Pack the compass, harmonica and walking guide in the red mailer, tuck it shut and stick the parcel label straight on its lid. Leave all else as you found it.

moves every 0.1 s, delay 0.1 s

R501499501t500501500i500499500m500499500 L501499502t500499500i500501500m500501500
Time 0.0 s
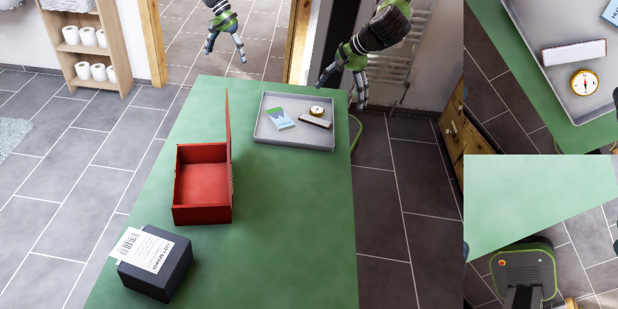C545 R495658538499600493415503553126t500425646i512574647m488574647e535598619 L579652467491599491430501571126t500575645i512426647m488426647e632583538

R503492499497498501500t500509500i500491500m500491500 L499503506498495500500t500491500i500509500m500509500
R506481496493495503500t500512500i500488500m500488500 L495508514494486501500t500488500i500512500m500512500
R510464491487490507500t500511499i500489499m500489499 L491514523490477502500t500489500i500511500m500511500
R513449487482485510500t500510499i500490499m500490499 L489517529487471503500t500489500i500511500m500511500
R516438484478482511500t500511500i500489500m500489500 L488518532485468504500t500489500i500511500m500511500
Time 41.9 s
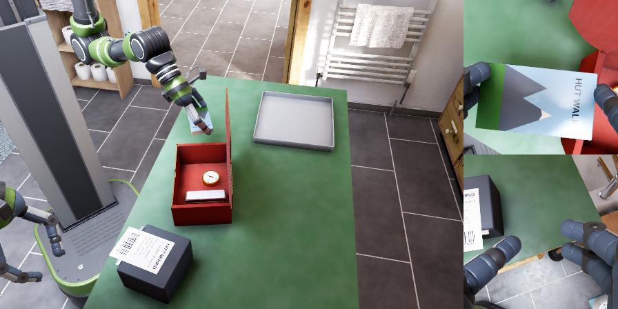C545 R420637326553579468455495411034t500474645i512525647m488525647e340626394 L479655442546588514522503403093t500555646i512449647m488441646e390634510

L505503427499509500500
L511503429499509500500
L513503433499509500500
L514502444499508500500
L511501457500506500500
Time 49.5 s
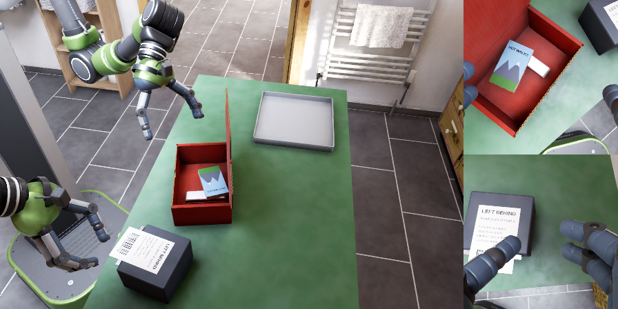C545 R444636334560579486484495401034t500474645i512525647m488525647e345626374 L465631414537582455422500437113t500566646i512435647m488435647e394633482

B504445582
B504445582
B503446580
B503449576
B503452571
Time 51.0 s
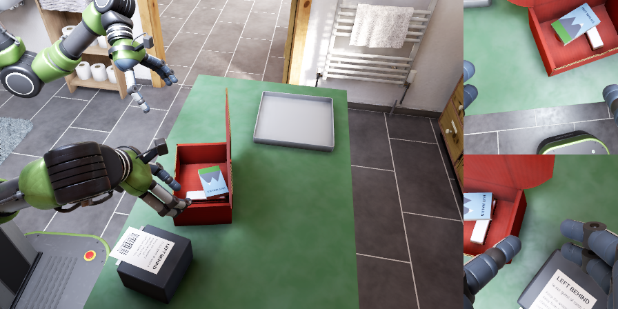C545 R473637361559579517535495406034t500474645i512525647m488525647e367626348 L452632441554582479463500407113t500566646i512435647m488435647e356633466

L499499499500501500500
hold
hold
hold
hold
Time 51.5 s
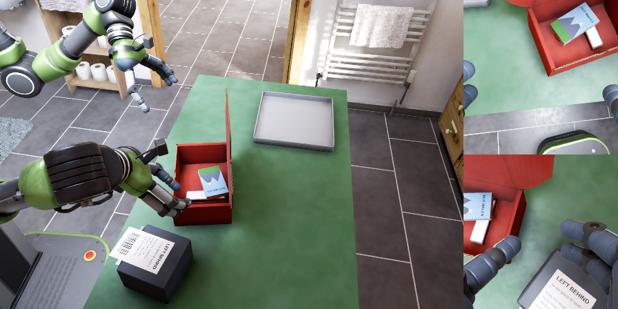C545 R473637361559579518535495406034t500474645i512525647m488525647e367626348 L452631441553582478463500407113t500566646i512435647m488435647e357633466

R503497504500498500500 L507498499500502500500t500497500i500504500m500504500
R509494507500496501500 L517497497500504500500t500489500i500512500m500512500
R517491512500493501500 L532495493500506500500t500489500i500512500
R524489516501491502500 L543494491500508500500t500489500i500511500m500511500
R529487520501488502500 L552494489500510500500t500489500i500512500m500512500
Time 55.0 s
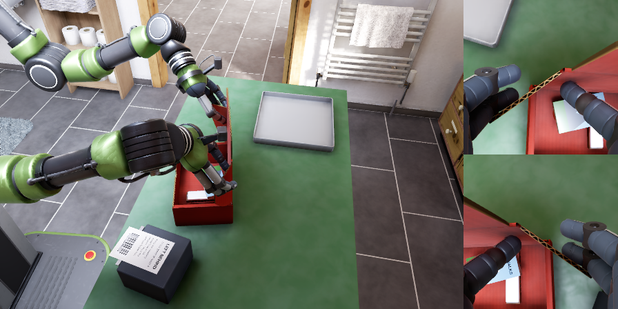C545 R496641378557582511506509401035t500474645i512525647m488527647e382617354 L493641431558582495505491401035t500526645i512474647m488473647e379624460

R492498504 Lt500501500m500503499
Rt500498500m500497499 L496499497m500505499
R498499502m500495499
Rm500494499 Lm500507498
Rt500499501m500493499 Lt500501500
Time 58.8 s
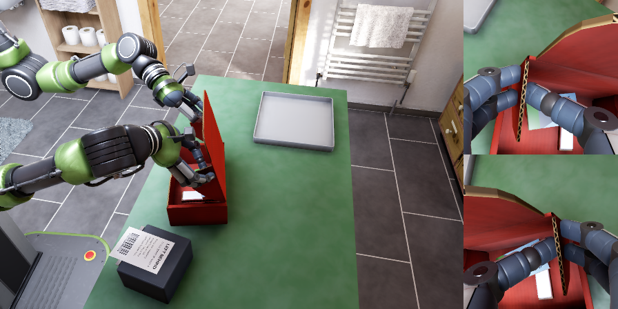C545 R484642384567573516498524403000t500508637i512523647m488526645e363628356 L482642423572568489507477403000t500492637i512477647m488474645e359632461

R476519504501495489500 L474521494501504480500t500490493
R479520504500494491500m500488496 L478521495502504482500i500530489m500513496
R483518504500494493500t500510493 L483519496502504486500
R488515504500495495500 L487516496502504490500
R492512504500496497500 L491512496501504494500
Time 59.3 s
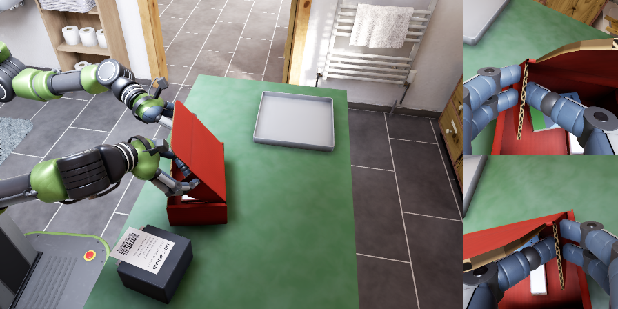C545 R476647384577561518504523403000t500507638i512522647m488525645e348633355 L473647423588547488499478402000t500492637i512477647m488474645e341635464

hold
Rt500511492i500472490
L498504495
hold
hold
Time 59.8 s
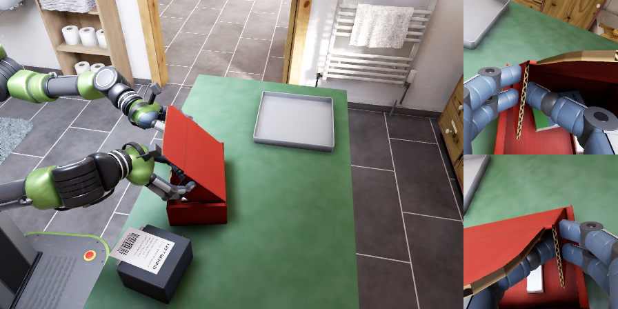C545 R474649383580558519507523403000t500507638i512522646m488525645e345634355 L472649423590541488496480402000t500492637i512477647m488474645e338636464

Rt500506496i500485496m500495498
R499503505t500499500i500499500m500499500
Rt500498500i500501500m500501500
Rt500497500i500501500m500502500
Rt500496501i500500499m500503500 Li500527490
Rt500485504i500503500m500508500
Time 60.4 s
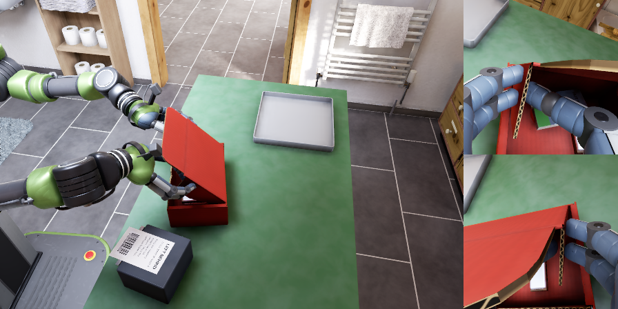C545 R474649384579558520507523403007t500505638i512529647m488528646e346634355 L471650423590541487496480402000t500493638i512479647m488474645e337636464

Rt500473506i500506500m500513501
Rt500474505i500506500m500513500
Rt500481503m500511500
hold
Rt500495501m500502500
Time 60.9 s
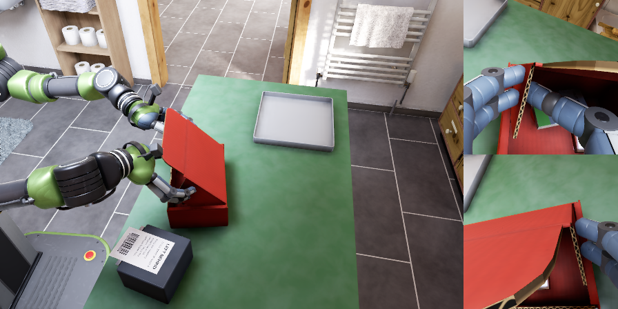C545 R474650385578559520508523403051t500474645i512538646m488545646e346633355 L472650423590541487495480402000t500493638i512480647m488475645e338636464

Rm500495501 Lt500488492i500525491
Ri500498501m500491501
Rt500499500i500497500m500490500
Ri500496500m500490500
Rm500491499
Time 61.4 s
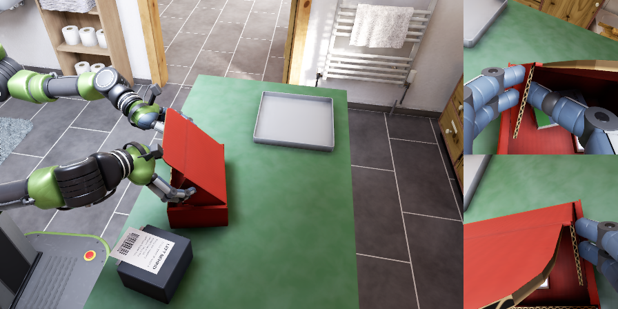C545 R474650385578559521508523403050t500471645i512537647m488540647e346633355 L472650423590541487495480402000t500493638i512480647m488475645e338636464

Ri500497500m500492499
Ri500497500m500493499
Rm500493499
Ri500497500
hold
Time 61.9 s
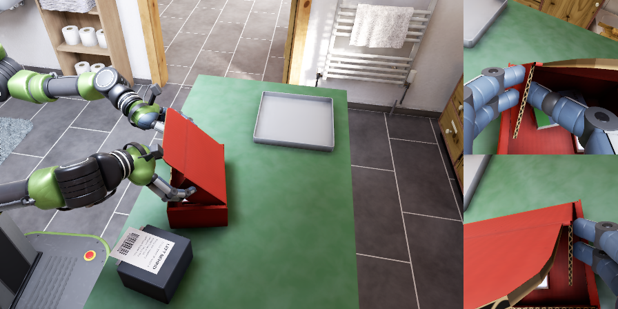C545 R474650385578559521508523403046t500471645i512535647m488534646e346633355 L472650423590541487495480402000t500493638i512480647m488475645e338636464

hold
hold
hold
Rm500495500
hold
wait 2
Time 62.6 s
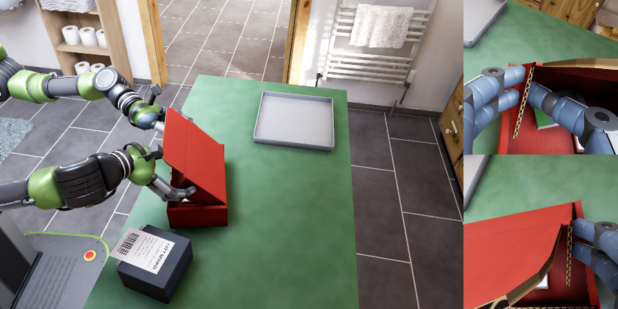C545 R474650385578559521508523403046t500471645i512535647m488533647e346633355 L472650423590541487495480402000t500493638i512480647m488475645e338636464

Rm500496499
hold
Rm500497499 Lt500487491i500524492
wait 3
Rm500498499
hold
Ri500499500
hold
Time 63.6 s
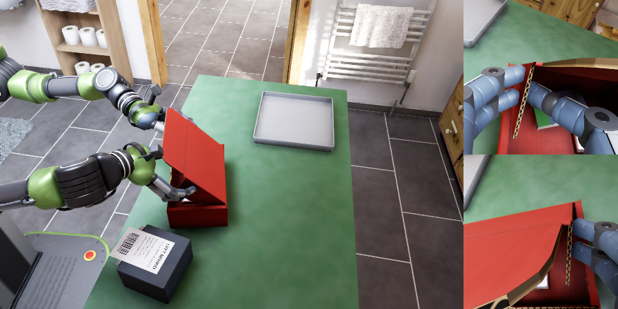C545 R474650385578559521508523403046t500471645i512535647m488534646e346633355 L472650423590541487495480402000t500493638i512480647m488475645e338636464

hold
hold
Rm500497500
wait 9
R499499500i500498501
hold
R499499499
R499499499i500498500
R496496498
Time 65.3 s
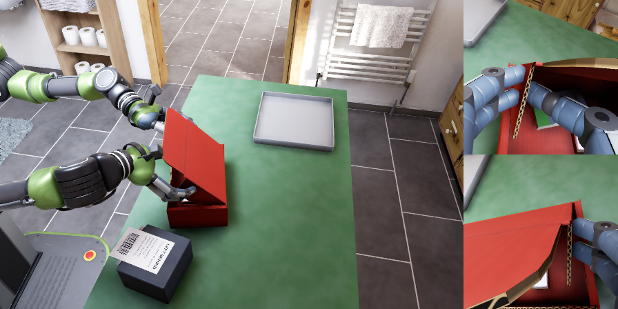C545 R474650384578559521508523403046t500471645i512535647m488534647e346633355 L472650423590541487495480402000t500493638i512480647m488475645e338636464

R491492497
R484486490
R479481480i500499499 Lt500487490
R477477468500499502500
R479476457500498506500i500499500m500498500
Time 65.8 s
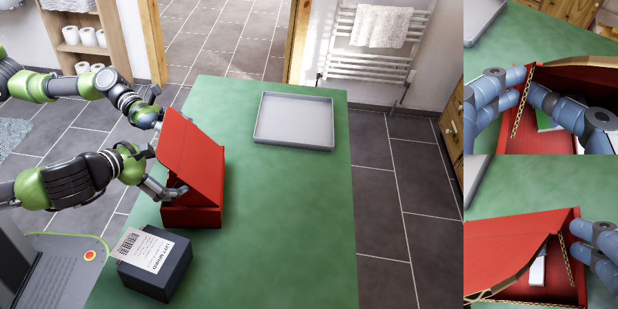C545 R469646381578559521508523403045t500471645i512533647m488533646e343634355 L472650422590541487495480402000t500493638i512481647m488475645e338636464

R482468458500496514500i500497500m500499500
R484455470500494523500i500495500m500498500
R487444492499493530500m500496500
R493439516499492533500
R499446538499492533500m500498500
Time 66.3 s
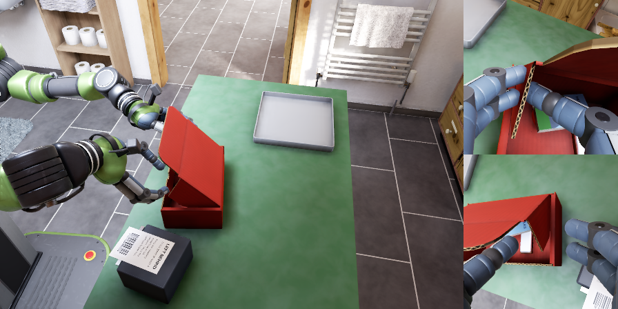C545 R462631370560576526509526404041t500471645i512529647m488529646e351632351 L472649422590541487495480402000t500494638i512481647m488475645e338636464

R504458555499493532500
R505474565499493530500
R503489570499493527500
R501501564500494523500 Lt500486490i500521492
R499507552500496517500
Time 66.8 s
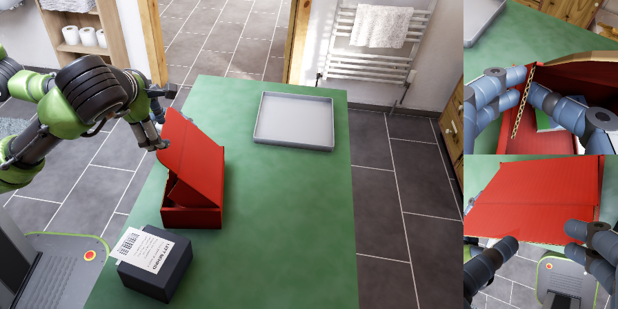C545 R462619392521593529508528404040t500471645i512529647m488528646e378620355 L472650422590541487495480402000t500494638i512481647m488476645e338636464

R498508535500497511500
R498505520
hold
hold
hold
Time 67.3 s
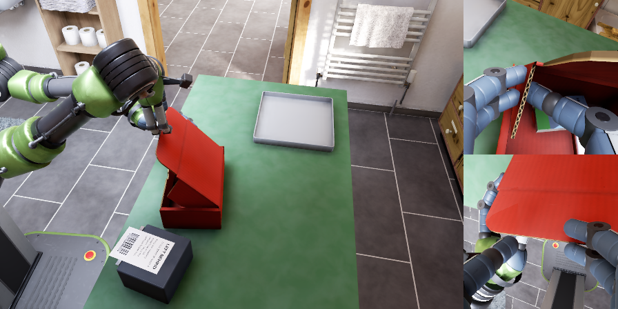C545 R462621403508595529507529404040t500471645i512528647m488528646e384615362 L472650422590541487495480402000t500494638i512481647m488475645e338636464

hold
hold
hold
R500500499
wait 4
R495505498500504501500 Lt500493495i500511497m500506498
R492510497500508501500 Lt500499500i500501500m500501500
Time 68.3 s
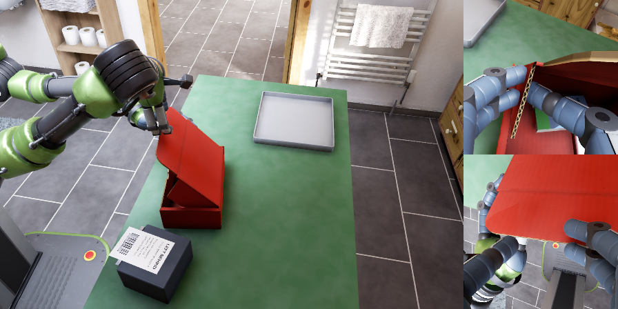C545 R462622403508595529507529405040t500471645i512528647m488528646e384615362 L472650422590541487495480402000t500494638i512481647m488475645e338636464

R491513497 Lt500501500i500499500m500498500
R494512499 L499502500t500502500i500497500m500497500
R495510500 L500502501t500504500i500497500m500496500
R495507501m500503501 L500501501500501500500t500516503i500493499m500492500
R495505501 L499500501t500528506i500490500m500489501
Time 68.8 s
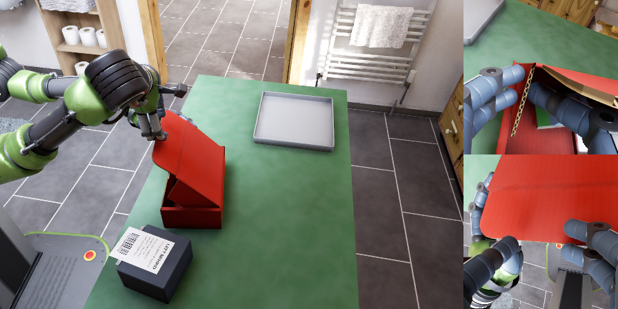C545 R460626403509595529500529404038t500471645i512528647m488525645e380618361 L471650422590542486494479402006t500498638i512477647m488471646e338636464

Rm500504502 L497499501t500526506i500495500m500493501
R497502500m500505502 L491495502t500517504i500499500m500498501
R498502500 L484491505t500508501m500503500
Rm500505502 L478488515t500504501m500505500
R498502500 L476486527m500506500
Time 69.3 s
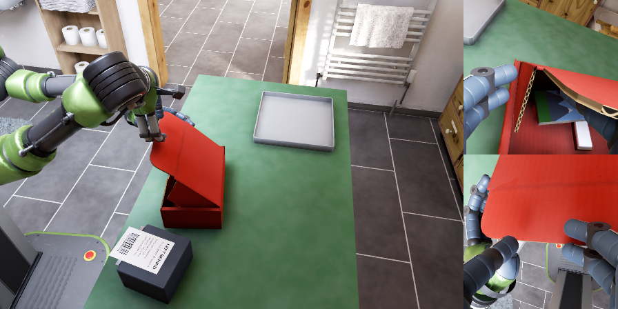C545 R459626403509595529500529404039t500471645i512528647m488526646e378619361 L468649424590542485494479402041t500527645i512471647m488466647e334636465

R497503500m500506502 L487487542501501504500m500506500
R495505500 L505490550502502508500t500501500
R492509500 L531493547503504514500
R488513499 L551496536504505519500
R485517499m500506501 L564499516505506522500
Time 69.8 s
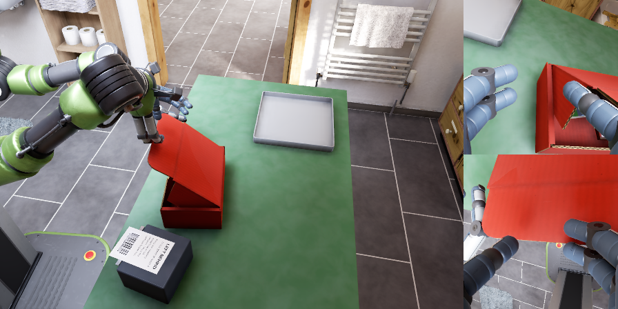C545 R457628403509595529500529404039t500471645i512528647m488527647e377620361 L469645439585550484493481402040t500529646i512471647m488471647e335636465

R482521499 L567503496505506522500
R480524500500500499500m500506500 L563507476505505520500
R479526500500500498500 L556511460504505518500
R480528500501500497500m500504500 L546514447503504515500
R481528500501500496500 L537518439503503513500
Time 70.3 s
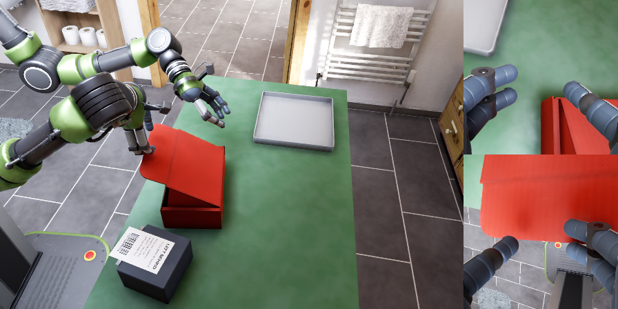C545 R450637403510595529500529404041t500471645i512528647m488531647e368625360 L494649435566573481490484402040t500529646i512471647m488472647e371628465

R483529500500500495500m500501500 L527521435503503511500
R485530500500500494500 L518524432502503509500
R487531500500500492500m500499500 L510525431501502506500
R487532500500500490500m500497500 L503526433501501504500
R488531500500500489500 L495523442
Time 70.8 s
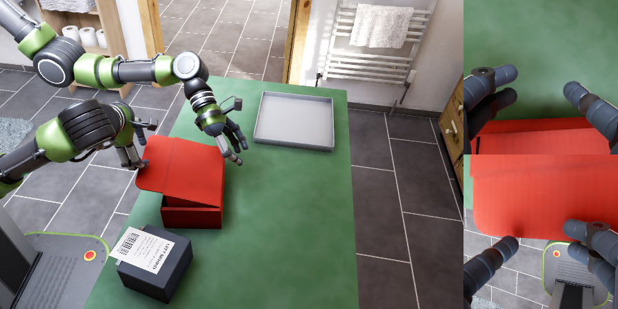C545 R445649403517594529502529404041t500471645i512528646m488531647e356630359 L504658409555582481488485402040t500529646i512471647m488472647e390617455

R490529501500500488500 L488518453500501501500
R493523501500500490500 L484514466
R495517501499500492500m500499500 L484509476
L488506486
R498504500500500497500
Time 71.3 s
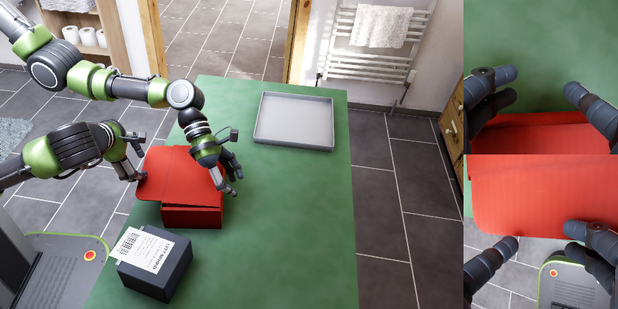C545 R442658403530591529506528404040t500471645i512528646m488529647e344634358 L500665392553583481488486402040t500529646i512472647m488472647e390615447

hold
Ri500501501
R499500500
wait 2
Ri500502500
R499500501
hold
R499500501
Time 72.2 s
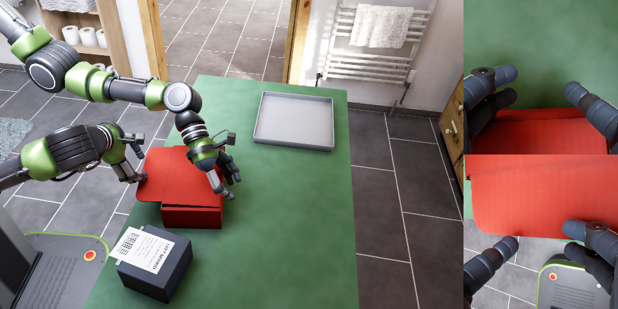C545 R442659403532590529507528404039t500471645i512528647m488528647e342634358 L499666391553582481488485402040t500529646i512472647m488472647e389616446

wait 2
R500511500500500492500 L497499500
R500521500499500483500 L495499499
R500528500499500475500
R501526500499500471500
R503521500499500471500i500502501
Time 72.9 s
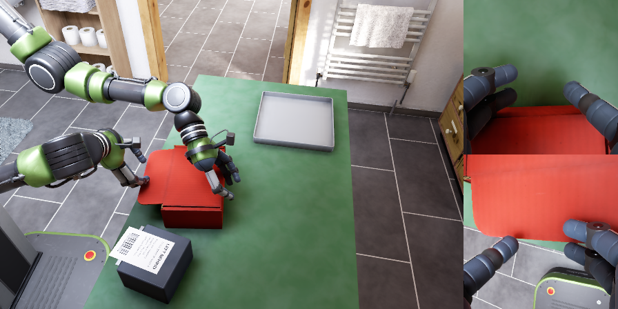C545 R442665403547584528512526404039t500471645i512527646m488528647e332635356 L498666391553582481488485402040t500529646i512472647m488471647e389616447

R507516500500500474500
R508502499500500481500 Lm500502500
R509486499500500488500m500501500 L497500500500499501500
R511470500i500504502
R513461500
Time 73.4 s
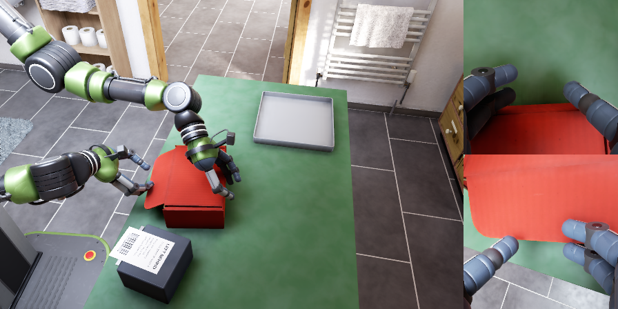C545 R444669403567569527517521404039t500471645i512527646m488527646e324636355 L499665391554582481487486402041t500529646i512472647m488470647e389616447

R516461501 Lm500504499
R518467500m500501500
R518478500500500501500i500504501 Lm500504499
R519488500500500503500
R517499500500500505500
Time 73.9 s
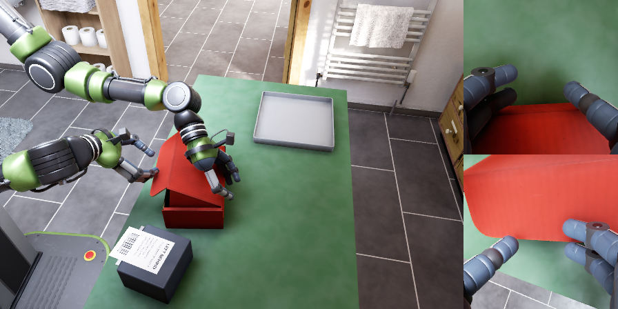C545 R450656403569567527518521404040t500471645i512528647m488529647e330636356 L498665391553582481487485402040t500529646i512472647m488471647e389616447

R517505500500499506500i500504501
R515509500501499505500m500499500
R513510500501499504500
R509508500
R505504500500500502500i500504501 Lm500503499
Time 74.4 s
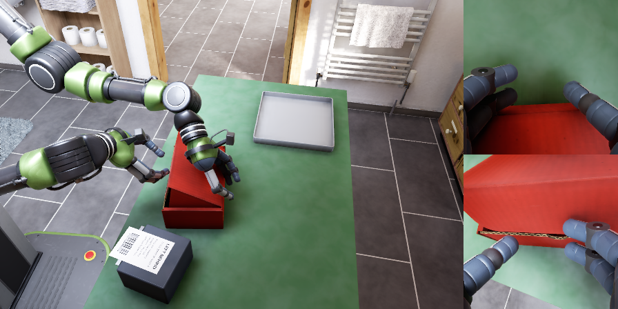C545 R456658403564571528517522404040t500471645i512528647m488528647e338635357 L498665391553583481487486402040t500529646i512472647m488472647e389616447

hold
hold
hold
R500505500500500502500i500504501 Lm500502500
R498510501500500503500
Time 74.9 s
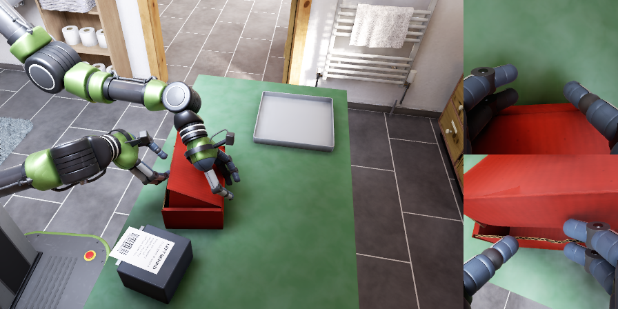C545 R457659403563572527516522404040t500471645i512528647m488528647e339635357 L498666391553583481487486402040t500529646i512472647m488473646e389616447

R497514501500500505500
R497514501501500505500i500504501 L498498500
R497511501501500504500 L499491500m500501500
R498508500500500503500 L500482501499500501500
R498504500i500502500 L497472505496501507500
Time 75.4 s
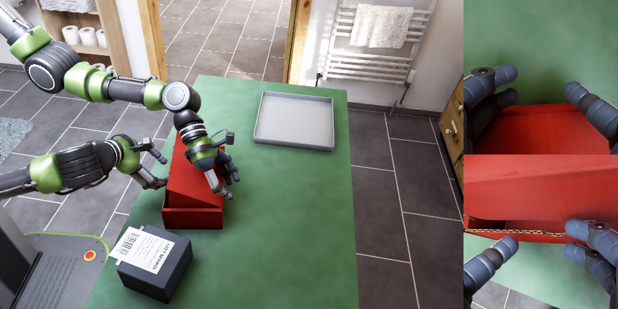C545 R456664403559576527514523404040t500471645i512530647m488528647e340635357 L498665391553583481488485402039t500529646i512472647m488473646e389616447

L493468511491503514500m500499501
L488469516487505521500
Ri500503501 L483473520484507525500m500499500
L476476522483508525500
L470478523484507523500
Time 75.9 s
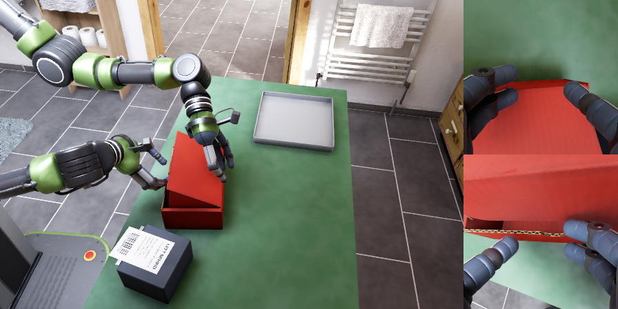C545 R456664403559576527514523404040t500471645i512528646m488528647e340634357 L494653395532588467488469406040t500529646i512472647m488473647e393614450

R499503501501500501500i500503502 L464483522489505517500
L462488519
L467498513
L476506507
L485511503
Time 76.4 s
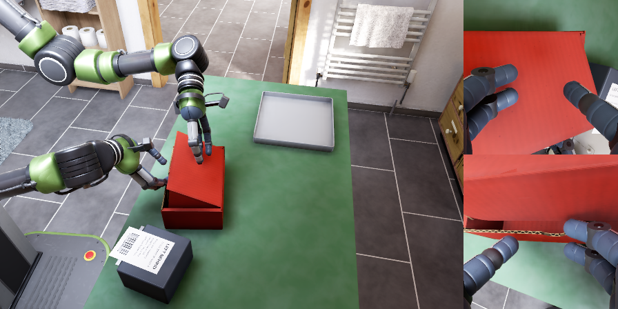C545 R455664403559576527514523404040t500471645i512528647m488528647e340635357 L480649402515588455489456411040t500529646i512472647m488473647e390617456

L491512501
L493512501m500499500
R498503501 L493512500
R494500502 L493511500m500498501
R488497501500499501500 L494511500m500497501
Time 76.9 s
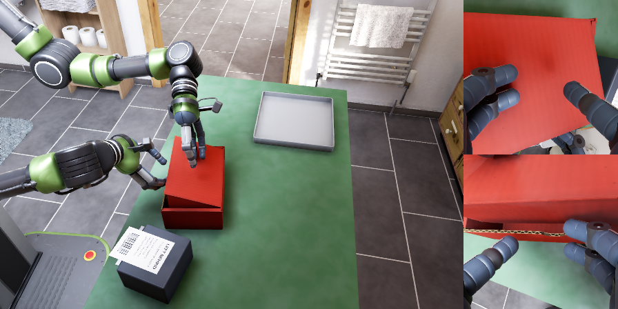C545 R455664403559576527514523404040t500471645i512528647m488528647e340634357 L477653403514588455489456411039t500529646i512472647m488474646e386620457

R479495495495495498500i500502501 L494513500m500496502
R473496487489491495500 L493514500
R473496477483487491500 L493516500m500494502
R475498470478483488500i500499500 L493516500m500493502
R478499466474481487500i500498499 L494515500m500493501
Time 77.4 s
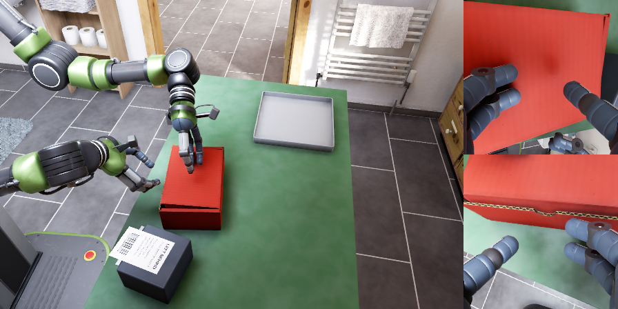C545 R448663398561576523524510404040t500471645i512530648m488528647e334635356 L475658403514588455489456411039t500529646i512472647m488474647e384622457

R479500465473480486500 L495513500
R479501464472480486500 L497509500m500494501
R479501463472480486500 L497505500
R479502462472480486500 L498497501m500492502
R479502460472480486500 L500489504m500491502
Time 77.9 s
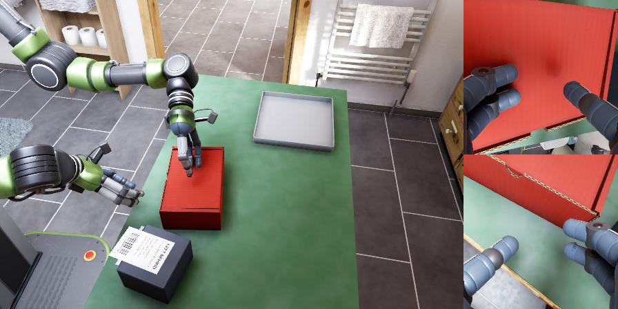C545 R439663384571569514548469418039t500471645i512528647m488528647e325636355 L474661403514588455489456411038t500529646i512472647m488475646e383622457

R480503459472480486500 L508483515m500490502
R481503458472480486500 L516480527
R485504457472480486500 L522482537m500502500
R489505456472480487500 L524486540m500505499
R495505459475482488500 L522491536m500506499
